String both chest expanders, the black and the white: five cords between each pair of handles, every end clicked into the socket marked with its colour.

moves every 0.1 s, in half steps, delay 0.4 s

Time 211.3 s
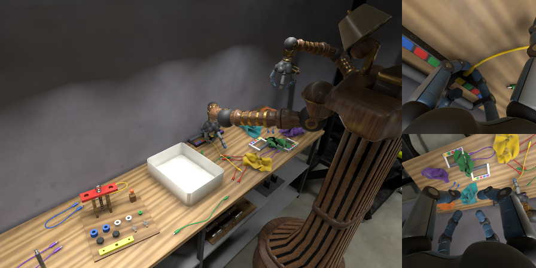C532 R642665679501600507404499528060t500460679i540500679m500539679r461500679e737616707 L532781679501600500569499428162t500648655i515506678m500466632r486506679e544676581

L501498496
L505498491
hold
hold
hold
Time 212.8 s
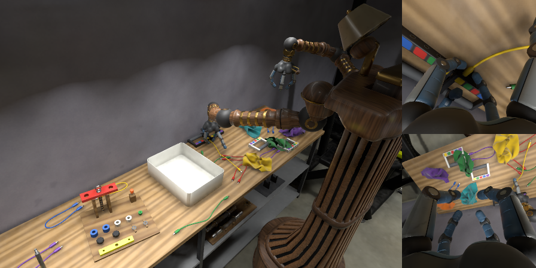C532 R642665679501600507404499528060t500460679i540500679m500539679r461500679e737616707 L532781678500600500569500428162t500648655i523502679m500466632r478502679e543676579

L510498488e498496502
L516498484
L519498481
L518500483
L513502490
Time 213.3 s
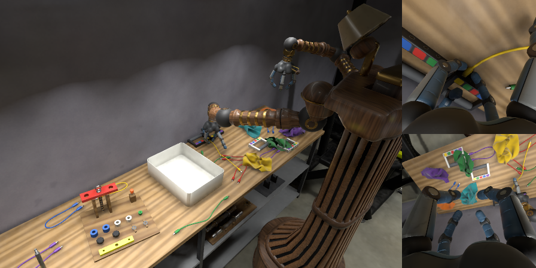C532 R642665679501600507404499528060t500460679i540500679m500539679r461500679e737616707 L532781677500600500569500428162t500648655i520500679m500466632r480500679e543675579

hold
hold
hold
Li492500499r508500499
hold
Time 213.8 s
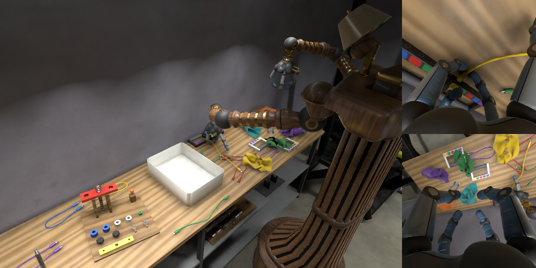C532 R642665679501600507404499528060t500460679i540500679m500539679r461500679e737616707 L536782674500600501569500428162t500648655i520500679m500466632r480500679e541675575

Lr508500499
L502498498r509500497
Lr508500497
hold
hold
hold
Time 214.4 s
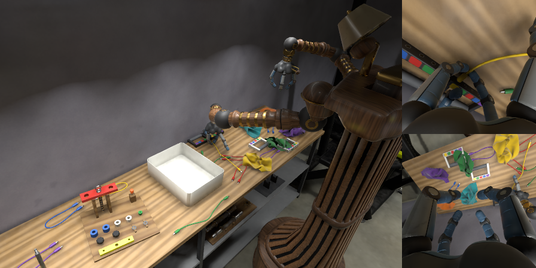C532 R642665679501600507404499528060t500460679i540500679m500539679r461500679e737616707 L536782674500600500569500428162t500648655i513500678m500466632r487500678e541675575

hold
L496496503
L491496507
L489496510
L489496510
Li497498499r508496496
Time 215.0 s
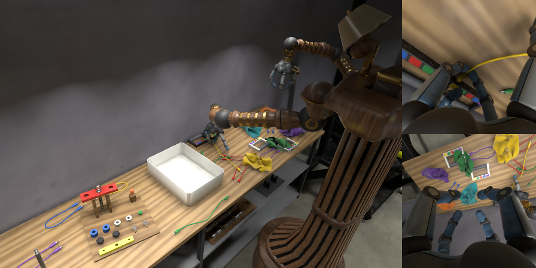C532 R642665679501600507404499528060t500460679i540500679m500539679r461500679e737616707 L536782674500600500569500428162t500648655i513500679m500466632r489500678e541675575

Lr512493494
Lr512489494
Lr513488493
Li487498494r516491490
L496498503i483498490r516495489
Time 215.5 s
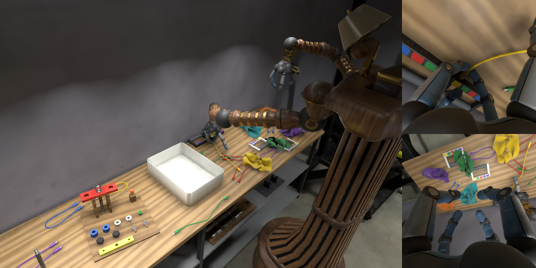C532 R642665679501600507404499528060t500460679i540500679m500539679r461500679e737616707 L534781676501600500569499428162t500648655i515503680m500466632r490503678e542675578

hold
hold
hold
hold
Li485497491
hold
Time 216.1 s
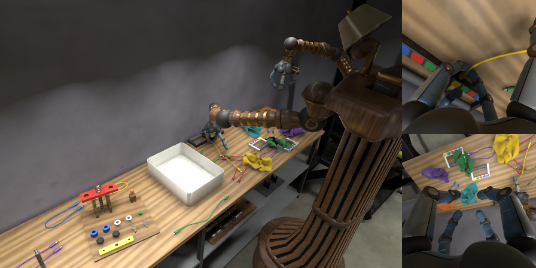C532 R642665679501600507404499528060t500460679i540500679m500539679r461500679e737616707 L534782676501600500569499428162t500648655i515502680m500466632r491502678e542675578

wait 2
L495496505
L491494507
L487494510
L484494513
L482494513
L484496513
hold
L491494505
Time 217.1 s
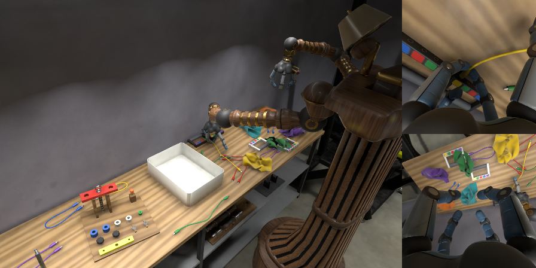C532 R642665679501600507404499528060t500460679i540500679m500539679r461500679e737616707 L534781677501600500569499428162t500648655i515506679m500466632r492505677e543675579

L498494500
L503496493
L509498491e495492497
L510498488e495492497
L507496493e502504498
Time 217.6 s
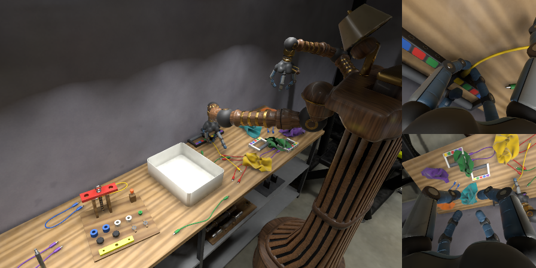C532 R642665679501600507404499528060t500460679i540500679m500539679r461500679e737616707 L532781678501600499569499428162t500648655i515509679m500466632r492508677e544676580

Le505506505
hold
hold
Li504500500r493500501
Li506500500r492500501
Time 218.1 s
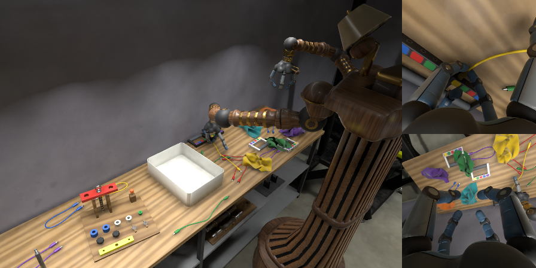C532 R642665680501600507404499528060t500460679i540500679m500539679r461500679e737616707 L534781676500600500569500428162t500648655i515499680m500466632r492499677e541675577

Li508500500r492500501
L502498498i505500501r492500501
Li501500500r494501500
Li498501500r497501501
hold
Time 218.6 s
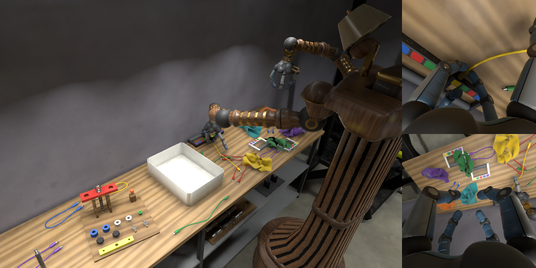C532 R642665679501600507404499528060t500460679i540500679m500539679r461500679e737616707 L534781676500600500569500428162t500648655i518499679m500466632r487499678e541674577

hold
hold
L502486498
L501472496500502500500
L508458485500516500500
L518454471500534500500
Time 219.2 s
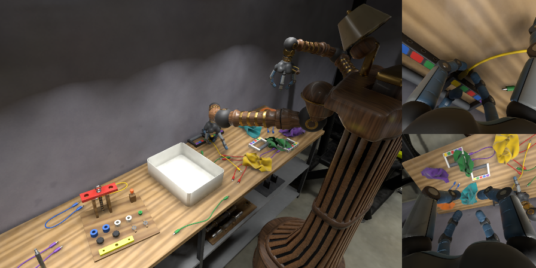C532 R642665679501600507404499528060t500460679i540500679m500539679r461500679e737616707 L534781676500600500569500428162t500648655i520500679m500466632r480499679e541674577

L528468457500554500500e479478467
L535482446498568500500e480480462
L536490440498572500500e482488460
L536490440498574498500e482484460
L536492440498574498500e485486464
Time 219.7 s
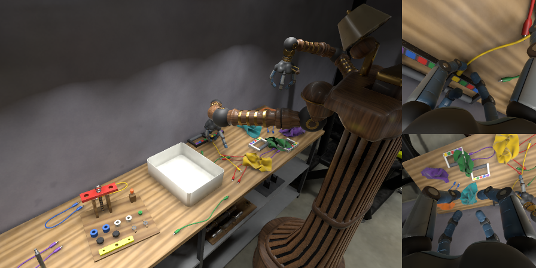C532 R642665679501600507404499528060t500460679i540500679m500539679r461500679e737616707 L537773671500600501555501416162t500648655i520500679m500466632r481499679e538670572

L536492442498574498500e487486466
L538494442498574498500e487482468
L538496442498572498500e490484471
L536498440498572500500e489482467
L536496442500574500500e492484473
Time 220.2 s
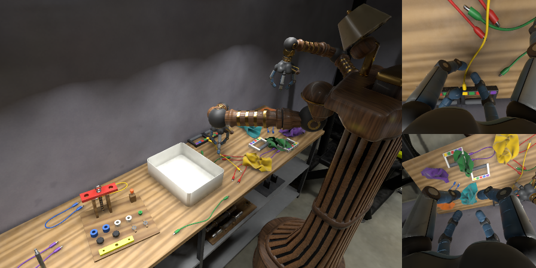C532 R642665679501600507404499528060t500460679i540500679m500539679r461500679e737616707 L546770655500600500487500401162t500648655i520500679m500466632r481499679e531664559

L538498442498574498500e492482473
L536498442498572498500e493476477
L538500442498572500500e493476477
L538498440498572500500e495480479
L538498442500574498500e495474479
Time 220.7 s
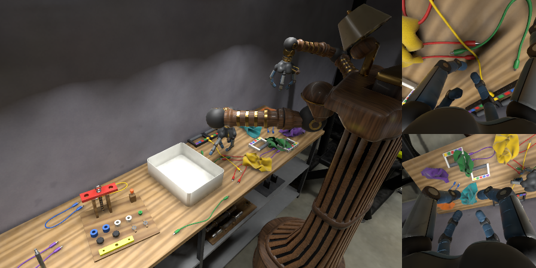C532 R642665679501600507404499528060t500460679i540500679m500539679r461500679e737616707 L556769639500600500424500435162t500648655i520500679m500466632r481499679e528659548

L536500442500574498500
L536500440498572500500
L538498440498572500500
L536498442500572500500
L536500442498572500500e498466498
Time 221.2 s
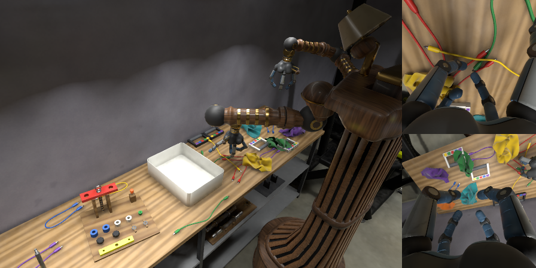C532 R642665679501600507404499528060t500460679i540500679m500539679r461500679e737616707 L566769623500600501400500501162t500648655i520500679m500466632r481499679e526651540

L536498444498568500500e501466508
L533498451498562498500e501472504
L523500464500546498500e500478502
L515500478500526500500e501488506
L506498489498512500500
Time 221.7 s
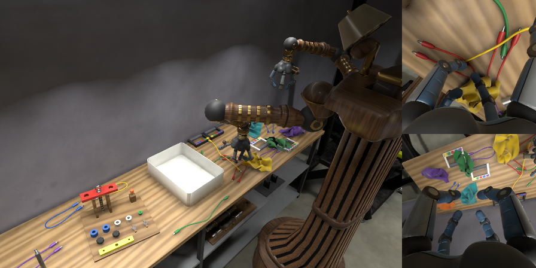C532 R642665679502600507404499528060t500460679i540500679m500539679r461500679e737616707 L576770607499600500425499566162t500648655i520500679m500466632r481499679e525643536

L503498495
hold
hold
hold
hold
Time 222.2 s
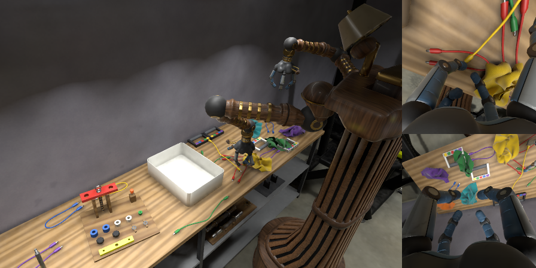C532 R642665679501600507404499528060t500460679i540500679m500539679r461500679e737616707 L580769600500600500449500586162t500648655i520500679m500466632r481499679e525637537

hold
L500508498
L498520498502502500500
L497532496
L497538494500502500500
L498536498
L500530498
L502522498
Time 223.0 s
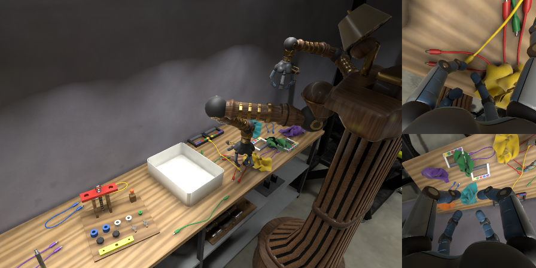C532 R642665679501600507404499528060t500460679i540500679m500539679r461500679e737616707 L580772600500600500449500586162t500648655i520500679m500466632r481499679e525639537

L502518500
L502510500
Li501500500r499501500
Li502500500r498502501
Li503500501
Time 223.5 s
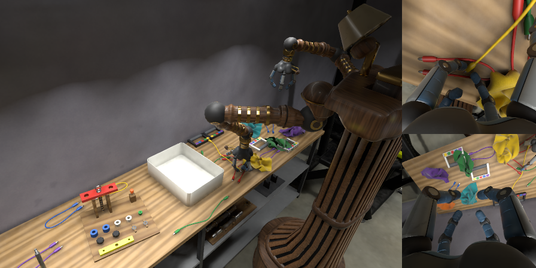C532 R642665679501600507404499528060t500460679i540500679m500539679r461500679e737616707 L579781599500600500450500586162t500648655i520500679m500466632r481499679e525646537

Lr497503502
Li503501502r496503503
L496502503i503501503r495504503
L489500508
L486500512
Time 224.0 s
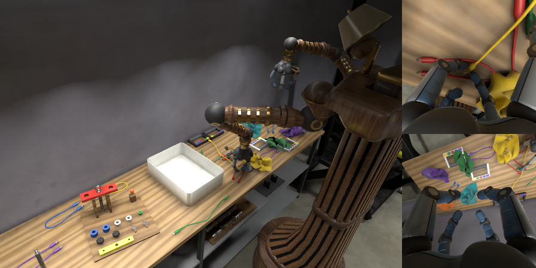C532 R642665679501600507404499528060t500460679i540500679m500539679r461500679e737616707 L579782600500600500450500586162t500648655i520500678m500466632r481499678e525647538

L488500516
L492502515
L496502511i500500499r501498499
L500504502i499502498r502496498
L503504493r503496497
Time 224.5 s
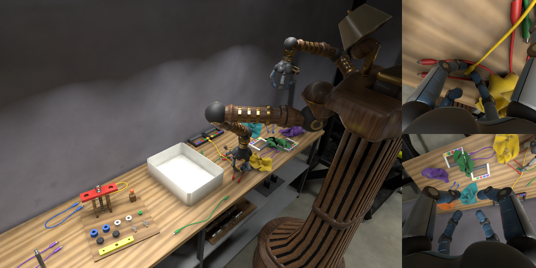C532 R642665679501600507404499528060t500460679i540500679m500539679r461500679e737616707 L578781601500600500450500586162t500648655i520500680m500466632r480501680e525646538

L507504491i500502498r502496498
L507502491r500498500
L505502493i503499502r498501502
Li503497503r496504504
Li501496503r496506504
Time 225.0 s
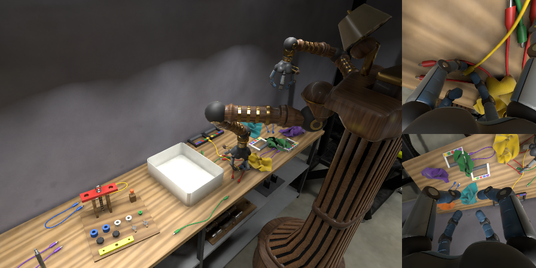C532 R642665679501600507404499528060t500460679i540500679m500539679r461500679e737616707 L576782603500600500450500586162t500648655i519501678m500466632r482499678e525646539

Li500494502r494508504
Li501494502r490509505
L502504500i503494503r487508505
Li506498503r485506505
Li508502503r485502505
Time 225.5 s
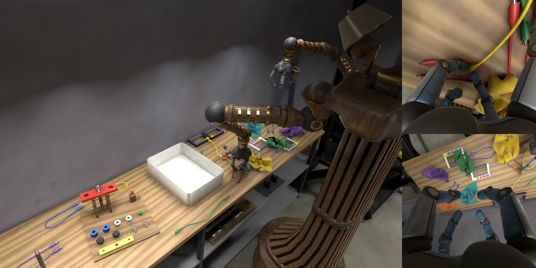C532 R642665679501600507404499528060t500460679i540500679m500539679r461500679e737616707 L577782602500600500450500586162t500648655i518501678m500466632r483499678e525646538

hold
hold
L501506504
L499506506500502500500
L497506508500504500500
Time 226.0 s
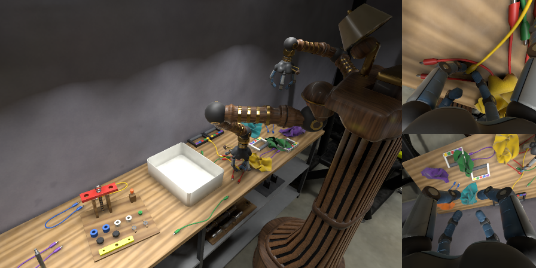C532 R642665679501600507404499528060t500460679i540500679m500539679r461500679e737616707 L577782601500600500450500586162t500648655i518496679m500466632r480505679e525646538

L498506510
hold
hold
hold
Li486505494r513498495
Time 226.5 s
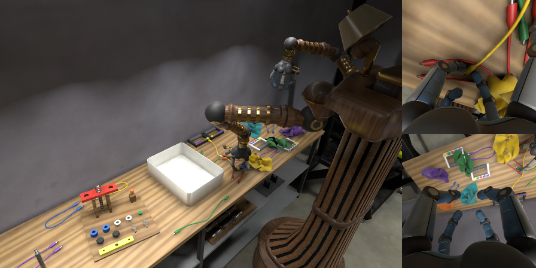C532 R642665679501600507404499528060t500460679i540500679m500539679r461500679e737616707 L577781603500600500451500587162t500648655i520496679m500466632r478502679e525646540

hold
hold
Lr506499498
Li492501496r505500498
Li491502496
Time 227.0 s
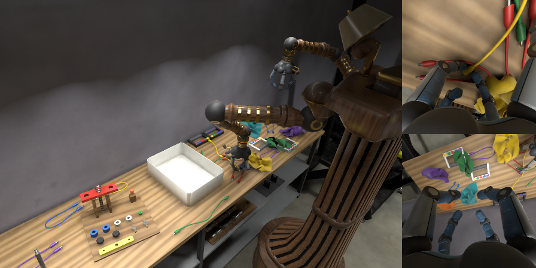C532 R642665679501600507404499528060t500460679i540500679m500539679r461500679e737616707 L577782603501600500451500587162t500648655i514500677m500466632r484500677e526646540

Li490502495
Li490502495r504500499
hold
Li491500495
hold
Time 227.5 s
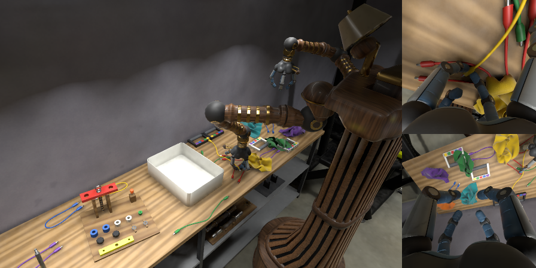C532 R642665679501600507404499528060t500460679i540500679m500539679r461500679e737616707 L577782603501600500451500587162t500648655i513501677m500466632r484500677e525646540

hold
hold
L502500500
hold
L502500500
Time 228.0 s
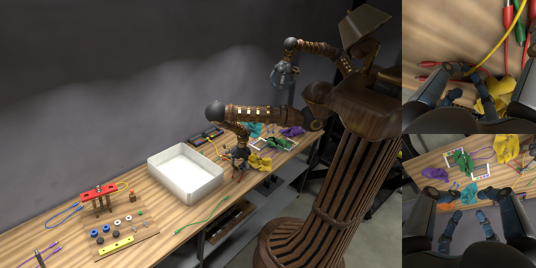C532 R642665679501600507404499528060t500460679i540500679m500539679r461500679e737616707 L576782603501600500451500587162t500648655i512502677m500466632r484500678e525646540

hold
hold
hold
L500488502
L499472506
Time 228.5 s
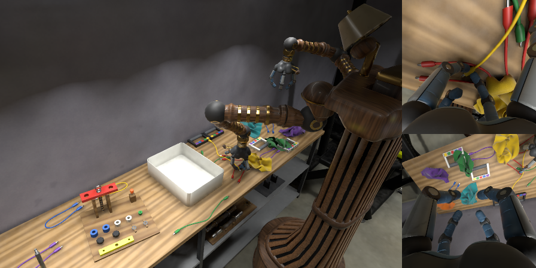C532 R642665679501600507404499528060t500460679i540500679m500539679r461500679e737616707 L576782603500600500451500587162t500648655i512502677m500466632r483500679e525646540

L494454517500488500500i492501496r508500496
L490446528500472500500i496501498r504500498
L488460540500452500500
L485482549500436500500
L484492553500428500500
L484494553502426500500e502530516
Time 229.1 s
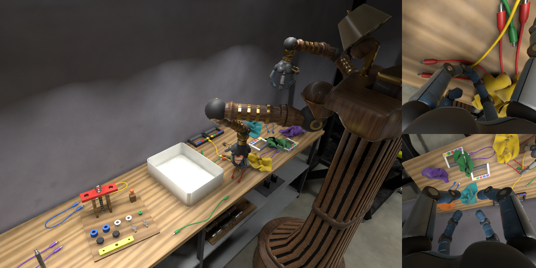C532 R642665679502600507404499528060t500460679i540500679m500539679r461500679e737616707 L575774606500600500445500584162t500648655i504502673m500466632r487500677e525640539

L485494551502426502500
L485494551500428502500
L488494552500428500500
L486494553502426500500e506528525
L485496551502426500500
